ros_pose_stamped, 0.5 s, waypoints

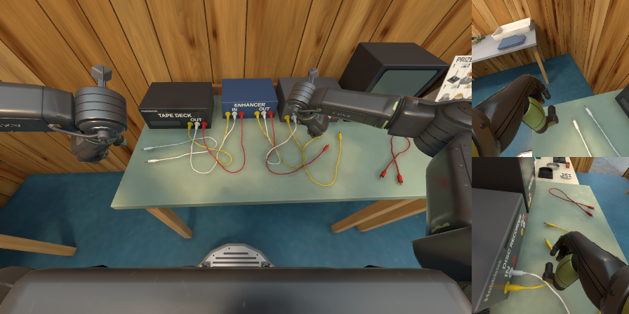R 567 -279 881, 48 1 -88, -28 -95 -16, 7, tips 17 31 106, 18 63 107, 6 43 74, -10 41 65, -21 39 60. L 385 339 979, 39 7 -92, 19 -98 0, 7, tips 17 -31 106, 18 -63 108, 6 -44 74, -10 -40 66, -22 -39 60. Base. Head 0 54. Camera 96 1 1328, 59 0 -81, 0 -100 0
right_pose: {position: {x: 0.5675, y: -0.2791, z: 0.8812}, orientation: {x: -0.956, y: 0.156, z: -0.243, w: 0.047}}
right_gripper: {position: 0.0070}
right_thumb: {thumb_x: 0.0174, thumb_y: 0.0313, thumb_z: 0.1061}
right_index: {index_x: 0.0178, index_y: 0.0632, index_z: 0.1075}
right_middle: {middle_x: 0.0063, middle_y: 0.0434, middle_z: 0.0740}
right_ring: {ring_x: -0.0098, ring_y: 0.0413, ring_z: 0.0647}
right_little: {little_x: -0.0213, little_y: 0.0388, little_z: 0.0598}
left_pose: {position: {x: 0.3849, y: 0.3391, z: 0.9792}, orientation: {x: -0.974, y: -0.092, z: -0.204, w: 0.017}}
left_gripper: {position: 0.0070}
left_thumb: {thumb_x: 0.0174, thumb_y: -0.0311, thumb_z: 0.1065}
left_index: {index_x: 0.0177, index_y: -0.0625, index_z: 0.1083}
left_middle: {middle_x: 0.0063, middle_y: -0.0436, middle_z: 0.0740}
left_ring: {ring_x: -0.0096, ring_y: -0.0399, ring_z: 0.0663}
left_little: {little_x: -0.0217, little_y: -0.0394, little_z: 0.0597}
base: {forward: 0.0000, left: 0.0000, turn_left: 0.000}
head: {pan: 0.001, tilt: 0.941}

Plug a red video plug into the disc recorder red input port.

right_pose: {position: {x: 0.4926, y: -0.3172, z: 0.8759}, orientation: {x: -0.911, y: 0.355, z: -0.199, w: -0.069}}
right_gripper: {position: 0.0072}
right_thumb: {thumb_x: 0.0174, thumb_y: 0.0312, thumb_z: 0.1062}
right_index: {index_x: 0.0178, index_y: 0.0638, index_z: 0.1079}
right_middle: {middle_x: 0.0066, middle_y: 0.0431, middle_z: 0.0734}
right_ring: {ring_x: -0.0098, ring_y: 0.0405, ring_z: 0.0663}
right_little: {little_x: -0.0206, little_y: 0.0389, little_z: 0.0593}
left_pose: {position: {x: 0.3850, y: 0.3390, z: 0.9792}, orientation: {x: -0.974, y: -0.092, z: -0.204, w: 0.017}}
left_gripper: {position: 0.0069}
left_thumb: {thumb_x: 0.0173, thumb_y: -0.0316, thumb_z: 0.1065}
left_index: {index_x: 0.0179, index_y: -0.0628, index_z: 0.1075}
left_middle: {middle_x: 0.0063, middle_y: -0.0439, middle_z: 0.0738}
left_ring: {ring_x: -0.0096, ring_y: -0.0398, ring_z: 0.0663}
left_little: {little_x: -0.0215, little_y: -0.0394, little_z: 0.0598}
head: {pan: -0.001, tilt: 0.941}
